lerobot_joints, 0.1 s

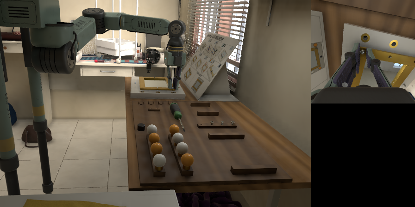R joints -83 107 90 101 74 87 -120, 657 262 55, 0 0 -100, -98 -22 0, 13. Torso joints 590. Base. Camera 492 -881 366, 7 94 -33, 100 -6 5
{"j1.pos": -82.9, "j2.pos": 106.5, "j3.pos": 90.2, "j4.pos": 101.0, "j5.pos": 74.0, "j6.pos": 86.9, "j7.pos": -120.3, "grip.pos": 11, "t1.pos": 590.4, "forward.pos": 0.0, "left.pos": 0.0, "turn_left.pos": 0.0}

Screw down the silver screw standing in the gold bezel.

{"j1.pos": -82.9, "j2.pos": 109.1, "j3.pos": 92.5, "j4.pos": 100.9, "j5.pos": 71.3, "j6.pos": 84.0, "j7.pos": -148.7, "grip.pos": 11, "t1.pos": 590.3, "forward.pos": -0.2, "left.pos": 0.0, "turn_left.pos": 0.0}
